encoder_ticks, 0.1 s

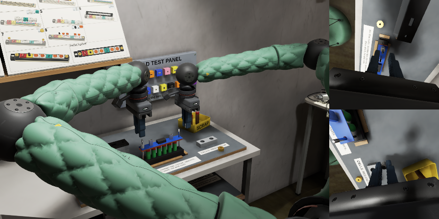R joints 111 42 -109 103 -76 82 -22, 780 -180 101, 0 1 -100, 98 -18 0, 12. L joints 113 32 -104 101 108 -85 -35, 764 59 154, 0 0 -100, 98 -18 0, 22. Torso joints 476. Camera -70 626 656, 71 -58 -39, -64 -77 -3
3316,2527,813,3221,1184,2982,1794,12,3329,2415,866,3196,3275,1084,1652,22,476

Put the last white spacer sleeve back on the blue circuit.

3342,2500,824,3238,1212,2993,1835,10,3332,2432,863,3175,3277,1071,1616,22,476
